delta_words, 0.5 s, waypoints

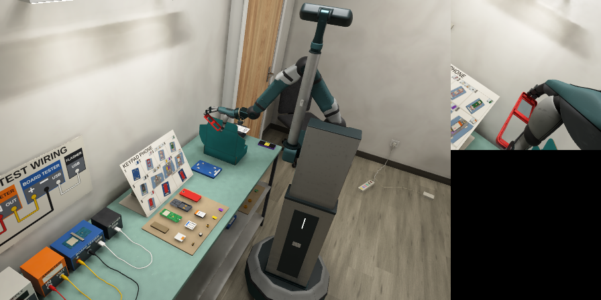R 7 811 1519, -60 80 5, -73 -57 38, 96, tips 15 -17 120, 21 110 122, 5 111 123. Base. Camera 1150, 5 55 84, 100 -9 0

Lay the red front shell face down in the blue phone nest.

R left 10 down 108 near 7 tipnear 5 tipright 13t500507502i500494502m500498500
